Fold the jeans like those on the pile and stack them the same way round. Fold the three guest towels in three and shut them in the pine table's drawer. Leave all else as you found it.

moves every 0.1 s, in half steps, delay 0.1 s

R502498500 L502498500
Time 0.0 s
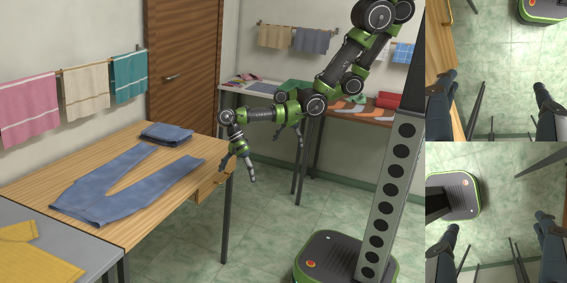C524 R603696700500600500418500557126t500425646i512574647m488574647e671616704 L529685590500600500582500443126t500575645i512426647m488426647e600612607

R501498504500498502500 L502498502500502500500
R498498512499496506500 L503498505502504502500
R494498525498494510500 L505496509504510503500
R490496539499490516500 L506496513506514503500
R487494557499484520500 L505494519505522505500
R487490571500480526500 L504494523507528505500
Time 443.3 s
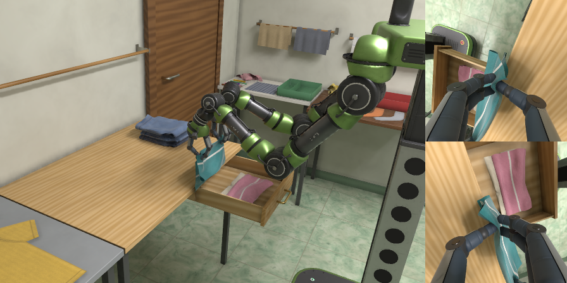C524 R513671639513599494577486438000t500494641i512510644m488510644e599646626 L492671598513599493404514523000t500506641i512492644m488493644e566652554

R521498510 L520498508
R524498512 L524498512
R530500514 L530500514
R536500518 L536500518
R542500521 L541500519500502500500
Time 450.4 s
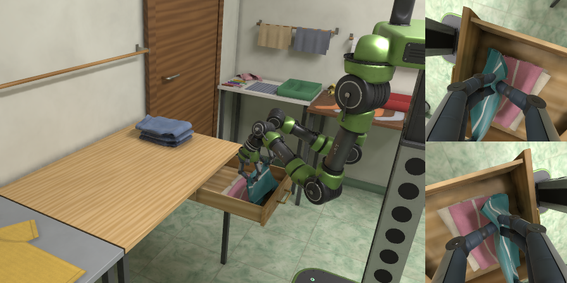C524 R568702648517598491577481439000t500494641i512510644m488510644e652669623 L546702607516598492405518524000t500506641i512492644m488493644e601668538

R488506506 L488506506
hold
hold
R500500500
L500500500499500498500i500516493
hold
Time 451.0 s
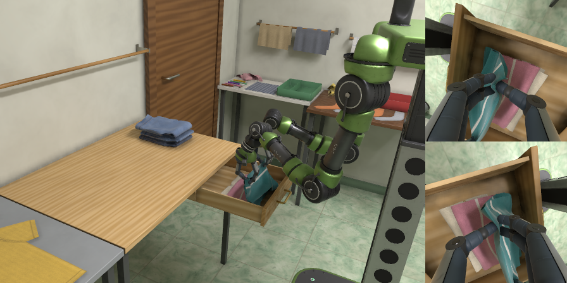C524 R565703650518598491576480439000t500494641i512510644m488510644e649669624 L544703608516598492405518524000t500506641i512492644m488493644e600667540

Lt500482490m500515493
hold
hold
hold
R501500497
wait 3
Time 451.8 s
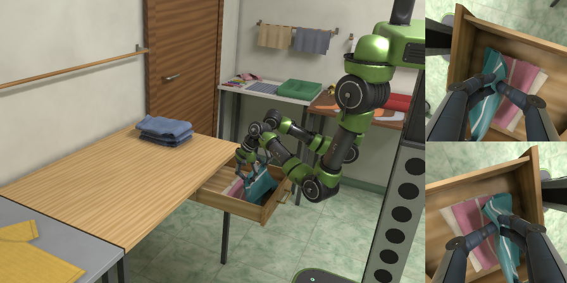C524 R565703649518598491576480439000t500494641i512510644m488510644e649669624 L544703608517598491405519524000t500506641i512492644m488493644e599667540

hold
R500500500 L500500500
R496502502 L496502502
R491506505 L492506502
R488510506499500498500 L487510505501500497500
R482514509 L481516507
R479518511 L479520511499500498500
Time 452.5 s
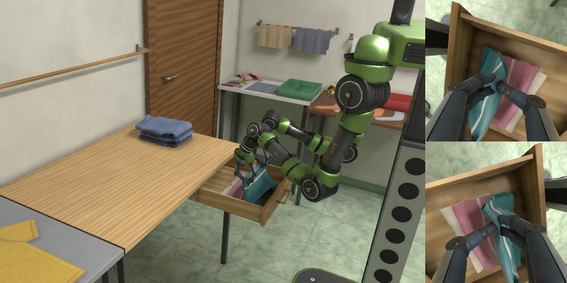C524 R564704650519598491576480439000t500494641i512510644m488510644e648669625 L542704608518598491405520524000t500506641i512492644m488493644e598667541

R475522513499502498500 L477524512499500498500
R475526513 L475524513499500498500
R475526513499500498500 L474526511498500496500
R475526513499500498500 L474526511
R475526513 L474526511498500496500
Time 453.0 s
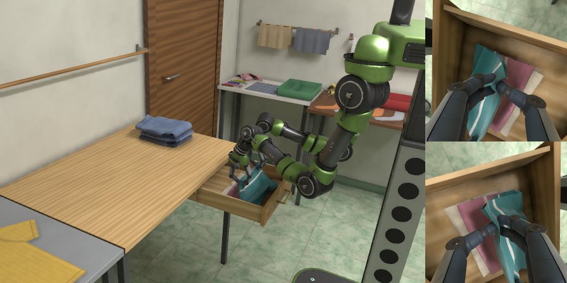C524 R559709653520597490576478438000t500494641i512510644m488510644e643668626 L537709611520597490405522524000t500506641i512492644m488493644e595666544

R475526513499500498500 L477526512
R477526512499500498500 L477526512499500498500
R479528511498500496500 L479528511499500498500
R479528511 L479530511499500498500
R479530511498500496500 L479530511498498496500
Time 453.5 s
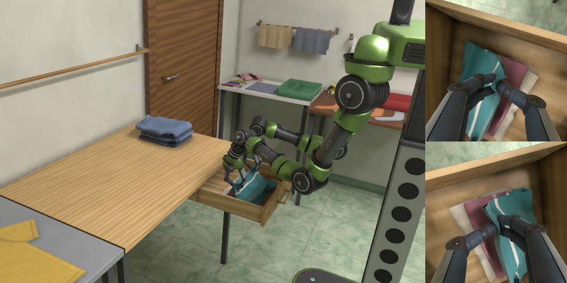C524 R554715655522597489575476439000t500494641i512510644m488510644e638667628 L532715613522597489406524524000t500506641i512492644m488493644e591664548

R479530511 L479530511
R480528510499500498500 L479528508
R484526508 L483526506499500498500
R488522506499500498500 L488522506
R491518505 L491516505
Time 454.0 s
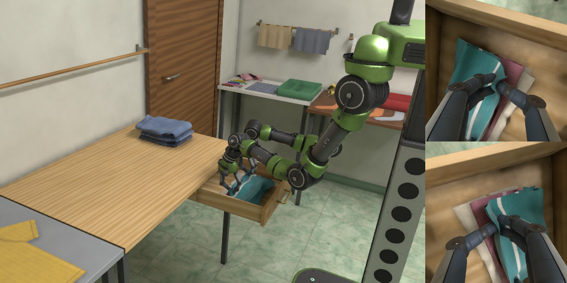C524 R550721658524596488575474439000t500494641i512510644m488510644e633665629 L528721615524596488406526523000t500506641i512492644m488493644e588662552

R493512504 L493512504
hold
hold
hold
hold
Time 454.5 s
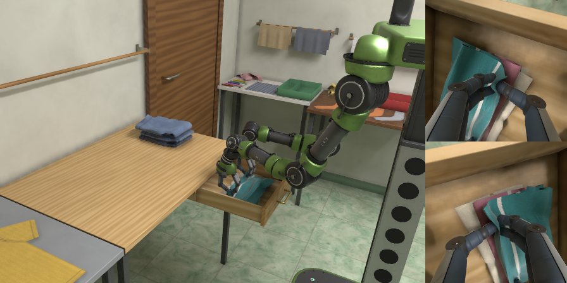C524 R548723658525596488575473439000t500494641i512510644m488510644e631664630 L527723616524596488406527523000t500506641i512492644m488493644e586661553

hold
hold
hold
hold
hold
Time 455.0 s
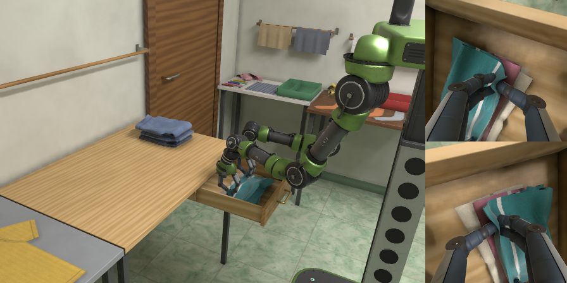C524 R548723658525596488575473439000t500494641i512510644m488510644e631664630 L527723616524596488406526523000t500506641i512492644m488493644e586661553

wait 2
R504496498t500517491 L502496499t500483490
R504492498499500503500t500509496i500491496m500491497 L502492499t500490495i500509496m500508496
R502494499500500504500t500495502i500502500m500502501 L500492500501500502500t500505502i500496501m500495501
R497496504503500505500t500487504i500508502m500508502 L496496502503500505500t500512504i500491502m500490502
R494498505505500509500t500481504i500514502m500514502 L492500502504500507500t500519504i500484502m500483502
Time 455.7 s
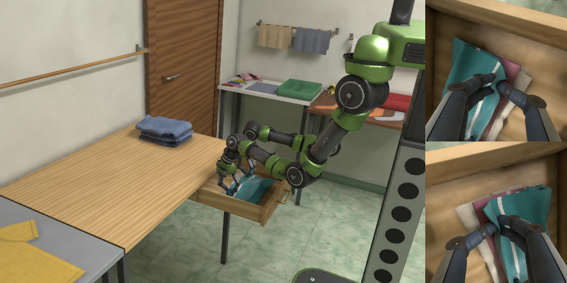C524 R549723658523596487575474439001t500492642i512511644m488511645e632664630 L527722616524596488406526523000t500508642i512490645m488491644e586661553

R490500507505500511500t500488503i500508502m500508502 L490500503505500511500t500511503i500491502m500491502
R490500507506500512500t500490501i500509501m500509501 L489500501506500512500t500510501i500490501m500490501
R492500506507500514500t500496500i500505500 L489500501507500514500t500504500i500496500m500496500
R492500506508500516500t500495500i500505500m500505500 L487500502508500516500t500505500i500495500m500495500
R490496507509500518500i500504500m500504500 L488496504508500516500m500497500
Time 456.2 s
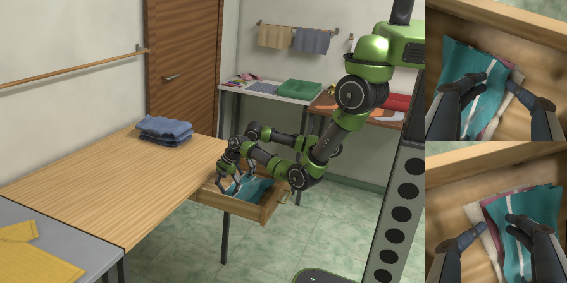C524 R546723660516598491577482438032t500475645i512524646m488524647e634665629 L524723617516598492405518524032t500525646i512476647m488476646e588662551

R493492508509500518500 L490492503509500518500t500503500i500497500m500497500
R495486507509500518500 L492486502509500518500
R499474503509500518500 L497474499509500518500t500501500i500499500
R502462499509500518500 L503462496509500518500
R512448494508500516500 L512448492508500516500
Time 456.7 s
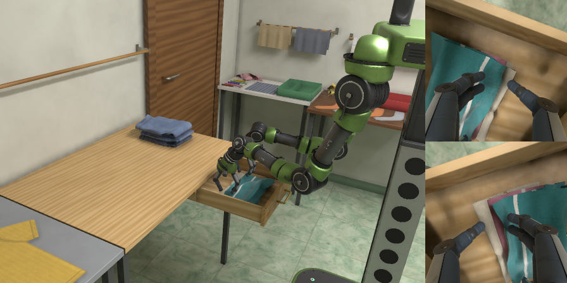C524 R545720661504600497578495438038t500472645i512527647m488527647e639667628 L522720618504600498403505525038t500528646i512473647m488473646e591664548

R523436488507500514500 L520436487507500514500
R537428481506500512500 L535428480506500512500
R546424476505500511500 L546424476505500511500
R550432475 L551430472505500509500
R550444475503500505500 L549444473
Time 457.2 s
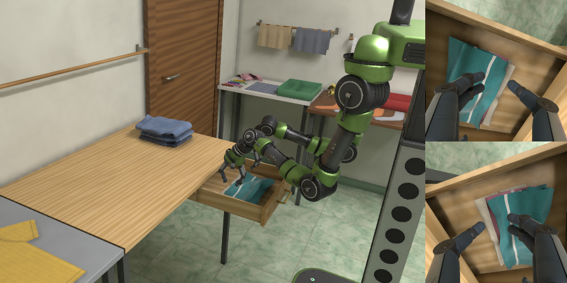C524 R550708659494600502578506438038t500472645i512527647m488527647e648669625 L527707615495600503403494525038t500528646i512473647m488473646e597667541

R536464482 L536466482
L520482490
hold
hold
hold
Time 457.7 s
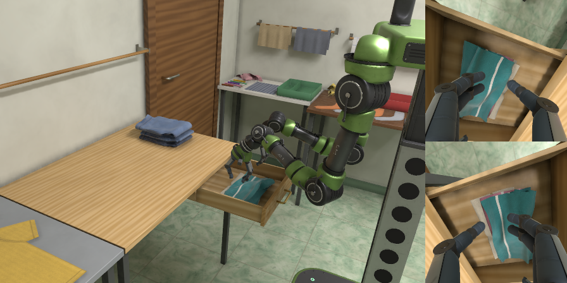C524 R555702656492600503578508438038t500472645i512527647m488527647e654669623 L533702612493600504403493525038t500528646i512473647m488473646e602668537

R508500494 L508500494501502502500
R517502489503500501500 L515502490502502504500
R528506481504500503500 L527508482503502505500
R537512476505500504500 L535512476504504507500
R543516474503498505500 L539516471504504507500
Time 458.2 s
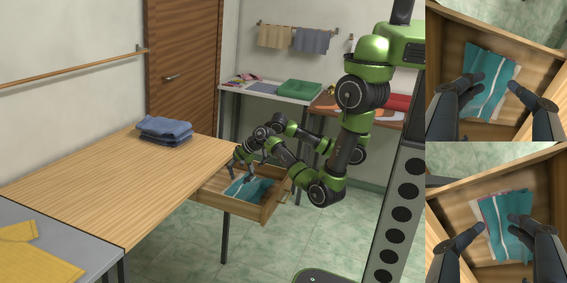C524 R558703654492600504578509438038t500472645i512527647m488527647e657670622 L535702611492600504404491526038t500528646i512473647m488473646e603669535

R546520472503498505500 L539520471505504509500
R546522472503498505500 L540524473505504509500
R544526471504500507500 L538526474505504509500
R542528472504500507500 L539530476505504509500
R540532473504498507500 L537532476505504511500
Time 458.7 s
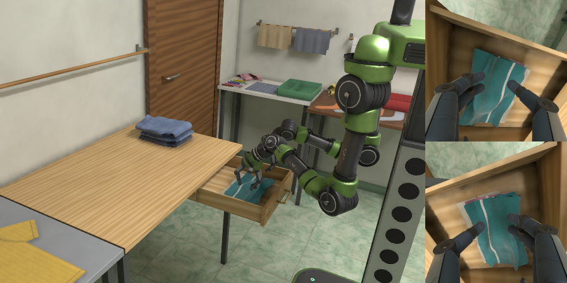C524 R566707649488599507578514439038t500472645i512527647m488527647e669669620 L542707605486599508405484528038t500528646i512473647m488473646e610670524

R538534474504498507500 L535534480505504511500
R535536476504498507500 L530536480505504511500
R528532481 L526532485505502509500
R522526486502500504500 L519526488504502507500
R514516493 L512516494
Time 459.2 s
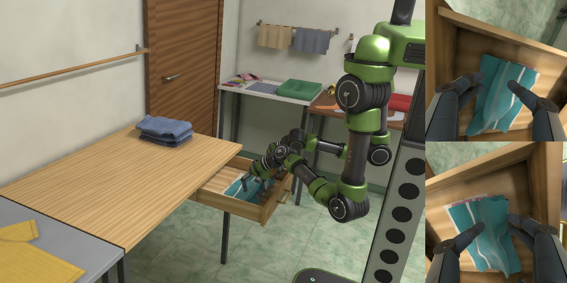C524 R573714645483598509578518440038t500472645i512527647m488527647e681668619 L548714602479597511407477529038t500528646i512473647m488473646e616669514

hold
hold
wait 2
R499502494t500504500i500495500m500494500 L499502498t500498500i500502500m500501500
R497506490 L497506499499500503500t500493498i500505499m500504499
R497512486499498498500t500504500i500495500 L495510498500502504500t500497500i500502500m500502500
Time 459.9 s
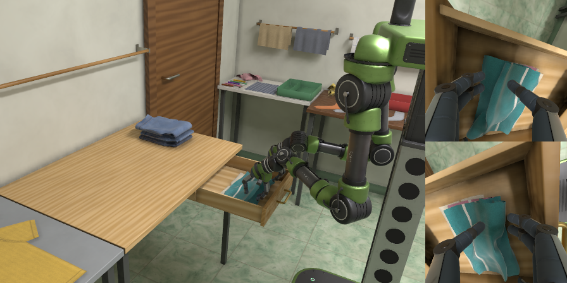C524 R574715644483598509577519440037t500473645i512527647m488526647e683667619 L549715601478597512408475530038t500528646i512473647m488473646e617669512

R495516482498498496500t500503499m500497499 L493514499501504506500t500501500
R494520480497498495500t500511497i500492498m500491497 L491516500501504506500t500503501
R494524483497500495500t500503499i500497499m500497499 L491518500501504506500i500499500
R495526485t500508498i500493498m500493498 L491516500501504506500
R496528488t500496502i500503501m500504501 L491516500
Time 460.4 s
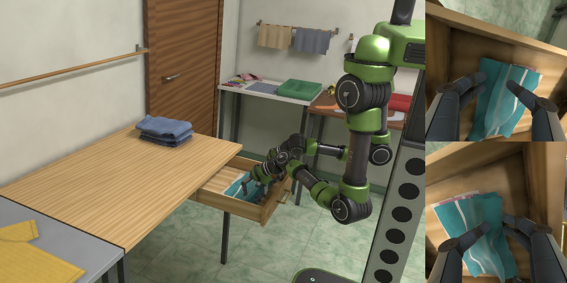C524 R573719641485599508578516440018t500482643i512518645m488517645e681668620 L548718601475596513409472531034t500526646i512475647m488475646e617669512

R495528491 L491516500502502504500
R496528493m500505502 L490514503502500504500
R495524496t500497501 L492512502502500504500
R496520497 L494508501
hold
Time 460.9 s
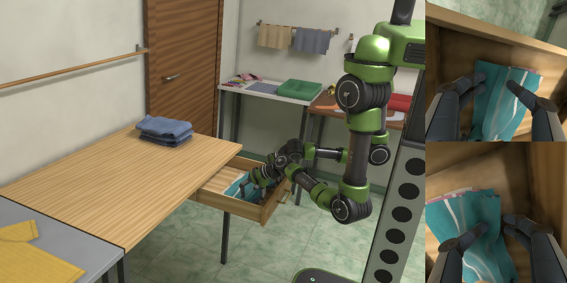C524 R572724639486599507578516440025t500479645i512521646m488521647e680668621 L546721602473595514410470532035t500527646i512475647m488475646e617669512

hold
hold
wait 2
R502494499
R502488499499500498500t500499500
R500478500498500496500
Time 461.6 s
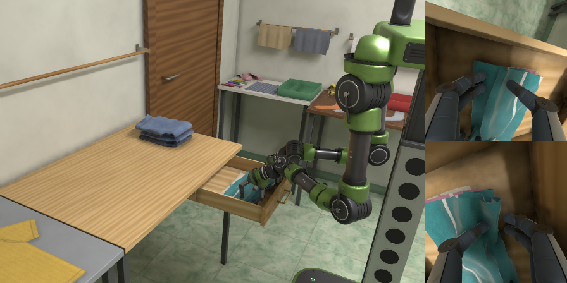C524 R572726639486599507578516440026t500478646i512521646m488521647e679668621 L545722602472595514411469532035t500527646i512475647m488475646e617669512

R499468503497500495500i500501500m500501500
R498458505496500493500
R501456506495500489500t500496500i500504500m500504500
R503460510491500482500
R506470512486500473500i500504500m500504500
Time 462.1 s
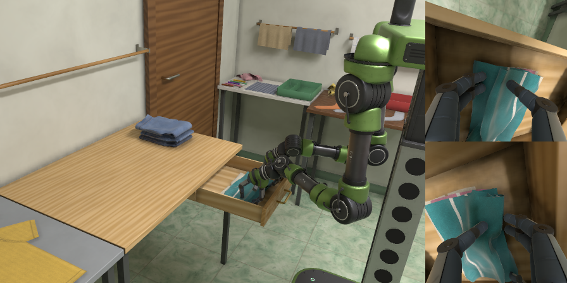C524 R571720640490599505579511440029t500476646i512522646m488522647e677668620 L545722602472595514411469532035t500527646i512475647m488475646e617669512

R508478516484500468500t500496500i500505500m500505500
R512484519483500466500
R515488521483500466500t500494500i500506500m500506500
R519490524483500466500t500497500i500503500m500503500
R519494524482500464500t500494500i500506500m500506500
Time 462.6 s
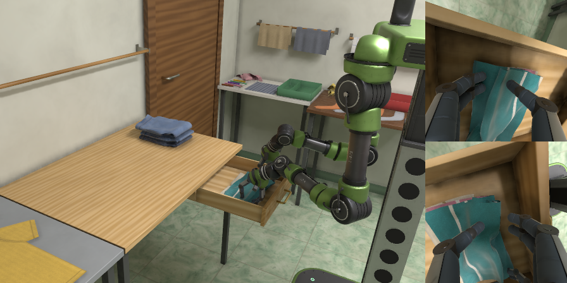C524 R574716643510599495579489439041t500470646i512529646m488529647e666670621 L545722602472595514411469532035t500527646i512475647m488475646e617669512

R517498525482500464500t500497500i500504500m500503500
R516502523482500464500t500493500i500507500m500507500
R515504521483500466500
R514510518484500468500
R509514513485500472500
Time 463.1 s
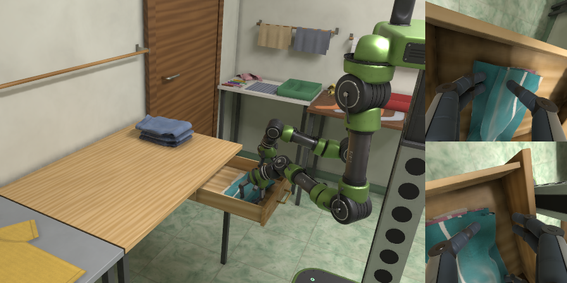C524 R577716647533593483573463442057t500463646i512536646m488536647e654669623 L545722602472595514411469532035t500527646i512475647m488475646e617669512

R505516509489500479500
R502514504
R501510502498500492500
hold
hold
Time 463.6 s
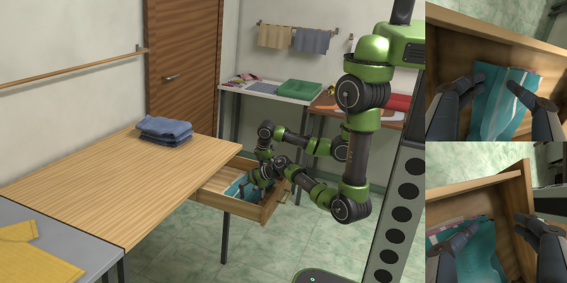C524 R579718649546586476567449445059t500461646i512538646m488538647e647668626 L545722602472595514411469532035t500527646i512475647m488475646e617669512

hold
hold
R501500502
R500502504499500503500
R499508507
R499512507
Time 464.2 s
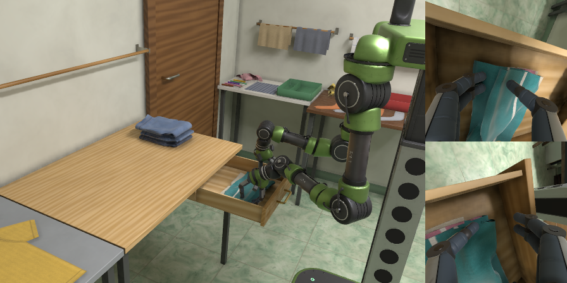C524 R578719650546585476566449446059t500461646i512538646m488538647e646668626 L545722602472595514411469532035t500527646i512475647m488475646e617669512

R501514506
R502514504
R501514502
R502512499
R502508499
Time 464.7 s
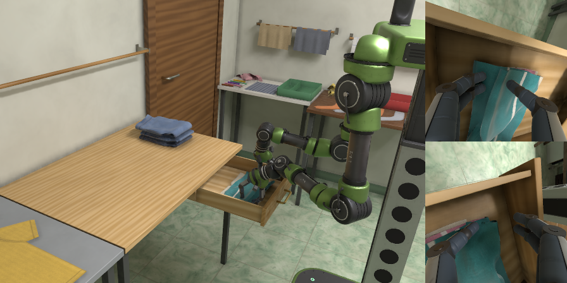C524 R578722651546586476567449446059t500461646i512538646m488538647e646668627 L545722602472595514411469532035t500527646i512475647m488475646e617669512

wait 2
R502502499t500498500
hold
Rt500497500
hold
Rt500496500
R503500501499498498500
R499498503
R496498506498500496500t500496501
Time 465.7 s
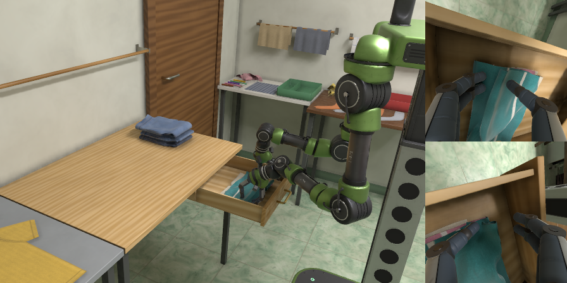C524 R578722651546586476567449446059t500462645i512538646m488538647e646668627 L545722602472595514411469532035t500527646i512475647m488475646e617669512

R494498510
R492500511t500496501
R491500509499500498500
R491500509499500498500t500496500
R491500509499500498500
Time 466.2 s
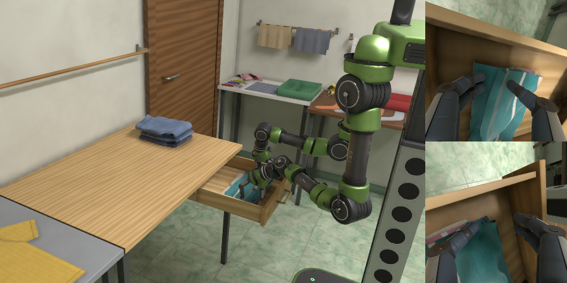C524 R577722652547585476566448446059t500462646i512538646m488538647e644668628 L545722602472595514411469532035t500527646i512475647m488475646e617669512

R491502509499500498500
R492502506
R495502503499500498500t500495500
hold
hold
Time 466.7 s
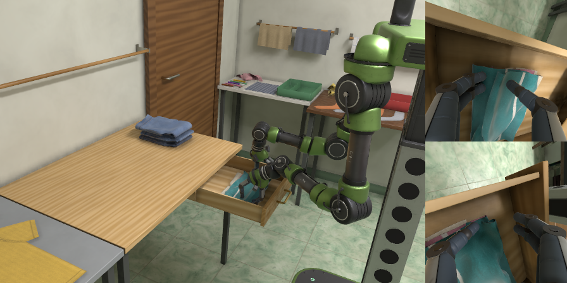C524 R575722654548584475566447447059t500462645i512538646m488538647e641667629 L545722602472595514411469532035t500527646i512475647m488475646e617669512

hold
R503498501500500500500
R503496501
R504496503501500502500t500495501
R502494504
hold
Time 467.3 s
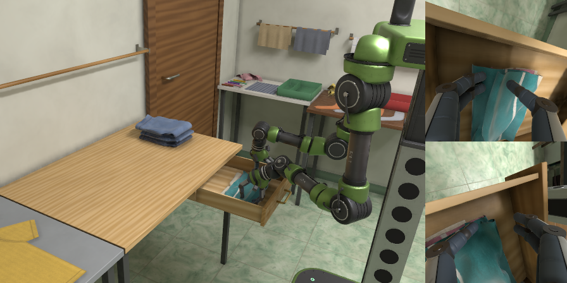C524 R575722654548584476566447447061t500459646i512538646m488538647e641667629 L545722602472595514411469532035t500527646i512475647m488475646e617669512

hold
Rt500498500
Rt500499500
hold
Rt500500499
hold
Rt500501500
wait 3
R500500500
R499500503t500501500
R496498506500502500500
R494498510
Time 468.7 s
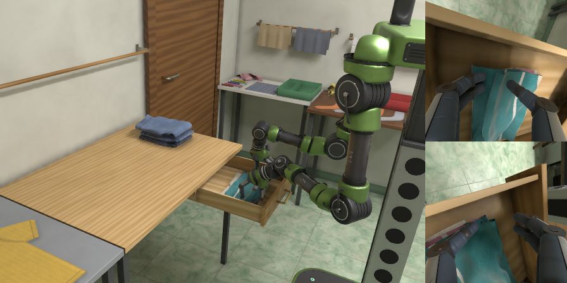C524 R575721655548585476566447446060t500460646i512538646m488538647e641667629 L545722602472595514411469532035t500527646i512475647m488475646e617669512

R492498511
R489500510
R489500510t500500499
R489500510
R491498509
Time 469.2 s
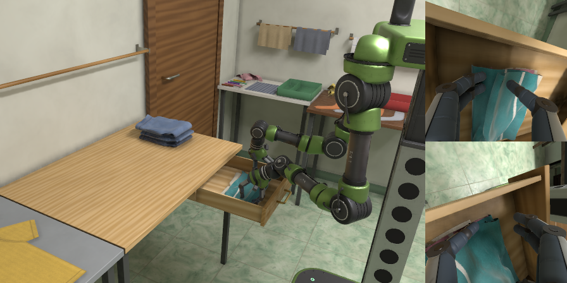C524 R573721657547584475566447446059t500462646i512538646m488538647e639667630 L545722602472595514411469532035t500527646i512475647m488475646e617669512

R492498506501500502500t500499500
hold
R498500501t500498501
hold
hold
hold
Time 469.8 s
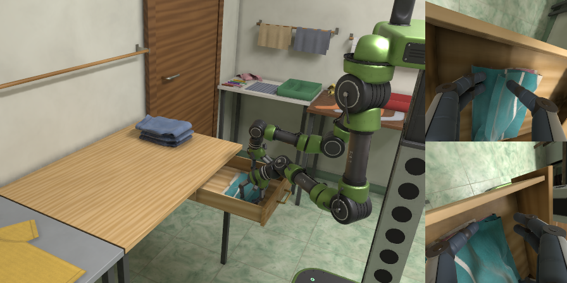C524 R571721658547585475566448446060t500460646i512538646m488538647e637666631 L545722602472595514411469532035t500527646i512475647m488475646e617669512

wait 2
R501500502
R499502503
R498502505
R495502507
R493500508t500500499
R490500507
R488500508t500499500
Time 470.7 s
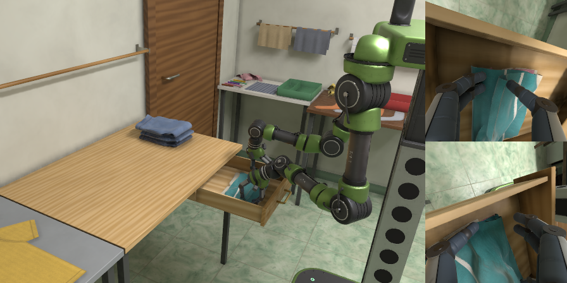C524 R570722659547585475566448446059t500461645i512538646m488538647e636666631 L545722602472595514411469532035t500527646i512475647m488475646e617669512

R488500508
R488498508
R490498507
R492500506
R493500504
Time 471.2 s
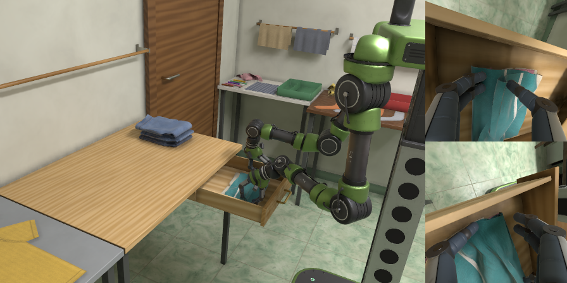C524 R568722661547585475566448446060t500460645i512538646m488538647e634665633 L545722602472595514411469532035t500527646i512475647m488475646e617669512

hold
R498498501
hold
hold
R502490499501498502500t500501500
R503482496503498505500
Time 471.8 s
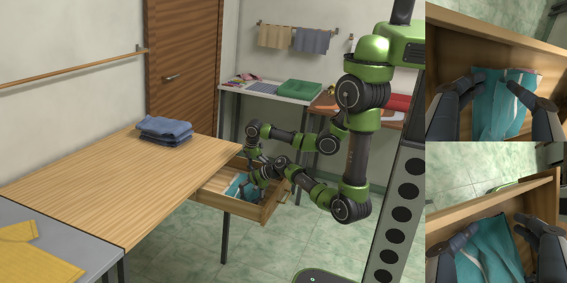C524 R567722662547585475566448446060t500460645i512538646m488538647e633664633 L545722602472595514411469532035t500527646i512475647m488475646e617669512

R507474492507498510500
R509470487509500513500
R511468481509500518500
R511470478511500521500
R511476477511500521500
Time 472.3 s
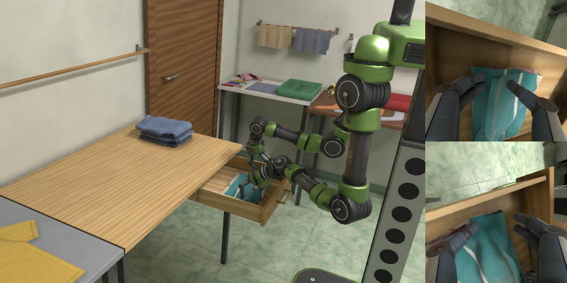C524 R568717660540589480570456444059t500461645i512538646m488538647e637666631 L545722602472595514411469532035t500527646i512475647m488475646e617669512

R511482477509500518500
R507488483
R504492491503500505500
L500500500
hold
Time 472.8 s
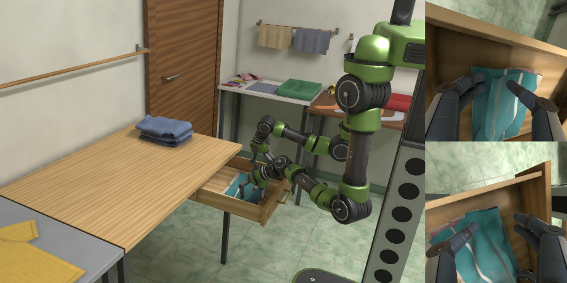C524 R569714657531594485574466442059t500461645i512538646m488538647e645668627 L545722602472595514411469532035t500527646i512475647m488475646e617669512

hold
hold
R501498493503500505500t500504500i500496500m500496500
R500498487506500512500t500512500i500488500m500488500
R498496479511500521500t500503500i500498500m500498500
R500496473512500528500t500512497i500491498m500490498
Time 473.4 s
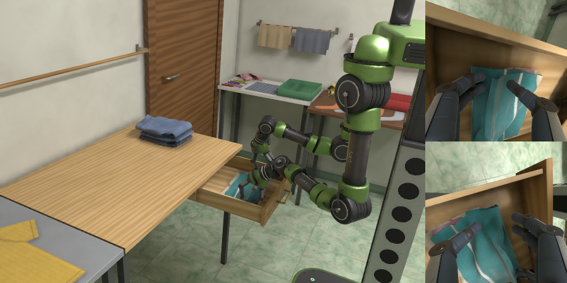C524 R569714656528595486575470441047t500468646i512532647m488532647e647668626 L545722602472595514411469532035t500527646i512475647m488475646e617669512

R498496470515500533500t500505500i500495500m500494500
R498498470516500535500i500496500m500495500
R496502471517500534500t500501501
R497506472517500534500t500512496i500490498m500490497
R496512475517500534500t500500501i500499500m500499500
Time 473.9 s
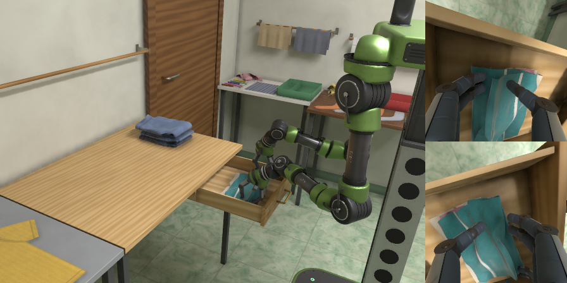C524 R567714650506600497579493439035t500474645i512527646m488526647e660670622 L545722602472595514411469532035t500527646i512475647m488475646e617669512

R497516477517500534500t500497501i500500501
R497518481515500530500t500494502
R499514485510500524500
R499510489506500517500
Rm500501500
